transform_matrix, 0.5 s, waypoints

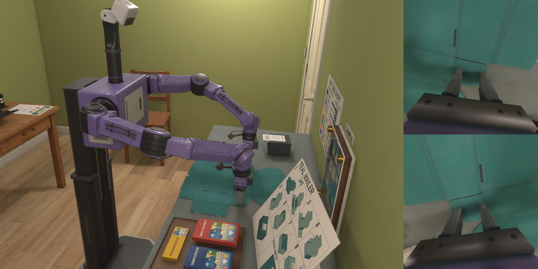R 625 -153 18, 2 14 -99, 0 99 14, 40. L 627 143 19, 1 -15 -99, 1 99 -15, 39. Base. Camera 694 -1317 795, -18 90 -40, 98 21 2
right matrix: -1.000 0.001 0.015 0.625 0.003 0.990 0.141 -0.153 -0.015 0.141 -0.990 0.018; gripper: 0.040
left matrix: -1.000 0.013 0.014 0.627 0.010 0.988 -0.153 0.143 -0.016 -0.153 -0.988 0.019; gripper: 0.039
base: 0.000 0.000 0.000

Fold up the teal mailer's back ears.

right matrix: -1.000 0.004 0.005 0.630 0.004 0.988 0.154 -0.185 -0.004 0.154 -0.988 0.018
left matrix: -1.000 0.008 0.000 0.633 0.008 0.988 -0.157 0.168 -0.001 -0.157 -0.988 0.016; gripper: 0.040
base: 0.000 0.000 0.001
